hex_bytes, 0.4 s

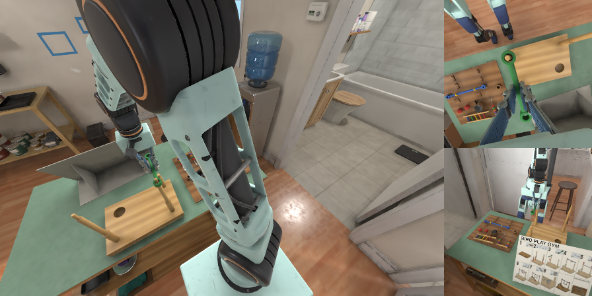R -276 466 361, 0 100 1, -85 1 -52, 12. Base. Camera 751, 0 70 71, 100 0 0

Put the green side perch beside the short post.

805802855800800800FFF800800800
